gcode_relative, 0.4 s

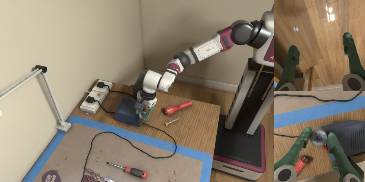R 449 -564 894, 19 -19 -96, -45 -89 9, 36. L 562 213 872, 0 0 -100, 0 100 0, 100. Camera 1013 -308 1703, -62 -30 -72, -36 93 -8

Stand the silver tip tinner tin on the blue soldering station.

T1 G91 G1 X-50.4 Y-66.1 Z-7.7 A0.0 B0.2 C-9.3 S27.1
T2 G91 G1 X0.2 Y-0.5 Z0.0
